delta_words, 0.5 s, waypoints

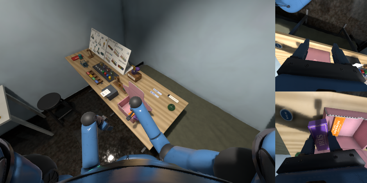R 8 730 344, 9 99 14, -88 1 48, 41. L -217 721 252, 16 97 20, -79 0 62, 70. Base. Head -2 52. Camera 854, 0 79 61, 100 0 0

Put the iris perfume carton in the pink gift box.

R left 73 up 3 away 90 tipaway 2 cw 16 close 11 L right 0 tipaway 0 B500500500
